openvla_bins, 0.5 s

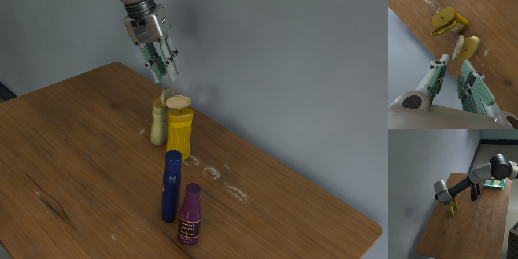R -65 -137 1084, 31 79 52, -89 6 45, 27. Camera 716, 8 -80 -60

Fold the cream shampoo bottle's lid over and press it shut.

131 136 120 134 107 163 0
